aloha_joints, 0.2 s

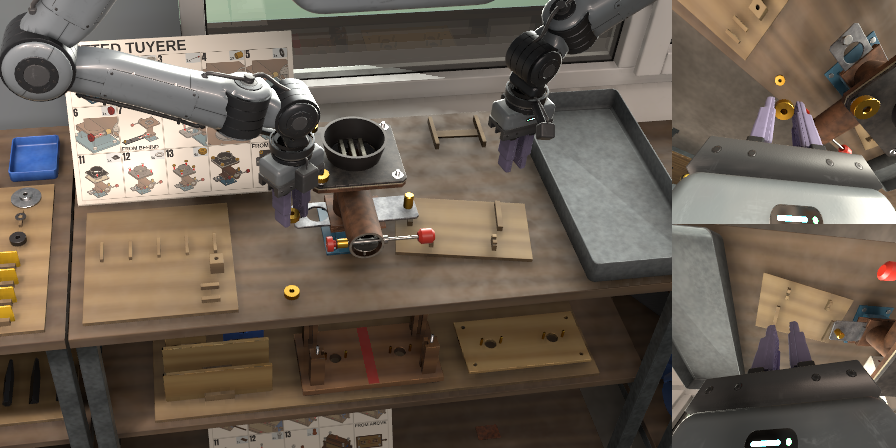R joints 17 68 -94 125 -24 -54 97, 98 -271 998, 0 0 -100, -24 97 0, 18. L joints -2 45 -91 120 11 -75 -67, 31 121 987, -1 0 -100, 54 -84 0, 27. Torso joints 735. Base. Camera -1114 289 2075, 71 -15 -69, -17 -98 4
[-0.036, 0.780, -1.595, 2.100, 0.189, -1.314, -1.171, 0.29, 0.303, 1.192, -1.639, 2.184, -0.415, -0.944, 1.693, 0.19, 0.735, 0.000, 0.000, 0.000]

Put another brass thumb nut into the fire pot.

[0.018, 0.632, -1.687, 2.062, 0.308, -1.420, -1.068, 0.01, 0.302, 1.193, -1.640, 2.184, -0.414, -0.942, 1.692, 0.19, 0.735, 0.000, 0.000, 0.000]
